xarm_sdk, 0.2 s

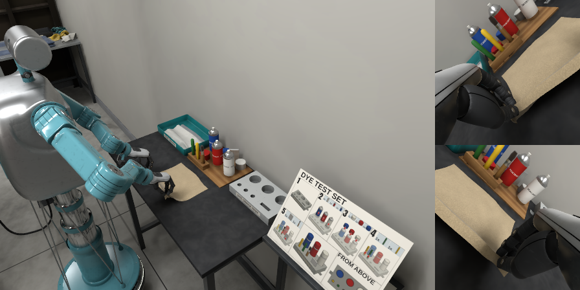R 337 -329 72, 7 -1 -100, 100 -4 7, 0, tips 13 42 123, 21 55 126, 4 57 124. L 347 -127 71, 7 1 -100, -100 5 -7, 0, tips 19 -49 122, 21 -64 124, 4 -49 125. Base. Camera -68 -1323 1038, 47 67 -57, 80 -60 -4
right.set_servo_cartesian([336.7, -329.1, 71.6, 176.1, 0.6, 87.5])
right.set_gripper_position(0)
right.move_thumb(12.7, 42.3, 123.0)
right.move_index(20.5, 54.7, 126.0)
right.move_middle(4.0, 56.6, 123.8)
left.set_servo_cartesian([346.6, -126.6, 71.1, -175.9, 1.0, -92.6])
left.set_gripper_position(0)
left.move_thumb(18.7, -49.2, 121.9)
left.move_index(21.3, -63.6, 124.0)
left.move_middle(4.5, -48.6, 124.9)
base.move(0.0, 0.0, 0.0)

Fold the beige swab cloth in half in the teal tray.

right.set_servo_cartesian([346.1, -329.2, 85.6, 174.6, 0.5, 87.5])
right.move_thumb(16.7, 57.6, 116.8)
right.move_index(19.7, 40.1, 120.1)
right.move_middle(4.1, 54.5, 122.9)
left.set_servo_cartesian([354.9, -126.8, 85.1, -174.9, 0.6, -92.6])
left.move_thumb(16.9, -60.1, 116.9)
left.move_index(20.9, -60.0, 122.6)
left.move_middle(4.8, -43.2, 122.1)
base.move(0.1, 0.0, 0.0)
